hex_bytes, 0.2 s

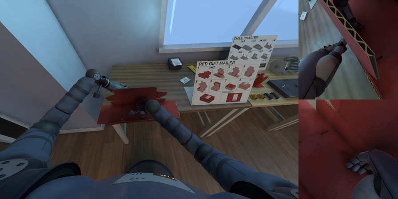R -59 587 350, -8 100 -2, -42 -2 91, 75, tips 15 2 124, 21 91 126, 4 92 125, -12 93 121, -27 91 109. L -223 538 451, -20 96 19, -97 -17 -14, 27, tips 53 -105 73, 26 -141 100, 4 -154 102, -17 -145 97, -40 -123 85. Base. Head 5 52. Camera 1404, 0 79 62, 100 0 0

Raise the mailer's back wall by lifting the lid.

80080080080080080030B8008008008008008008008008008008008008008008007DB7FC80B800800800B3C800800800800800800800800800800800800800800800800800800800800
